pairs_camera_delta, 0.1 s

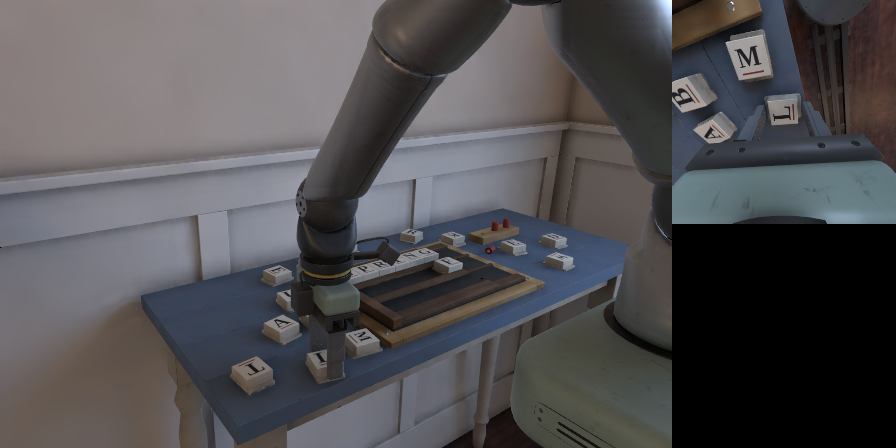R -14 183 689, -1 95 31, 39 29 -87, 54. Base. Camera 1212, 1 -95 -31

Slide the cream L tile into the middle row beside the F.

position x=+0 y=+0 z=+0 grip=-24 | base forward=+0 left=+0 turn_left=+0.0
